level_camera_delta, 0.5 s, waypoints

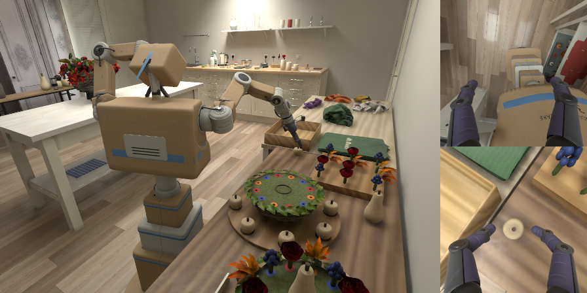R 414 573 1262, 44 90 1, 2 0 -100, 64, tips 0 -40 146, 0 40 146. L -343 333 1295, 0 100 0, 96 0 -27, 126, tips 0 75 146, 0 -74 147. Base. Camera 648, -2 42 91, 100 4 0

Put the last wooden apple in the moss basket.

R500539500500500500489t500507500i500494500 L500500500 B500500500
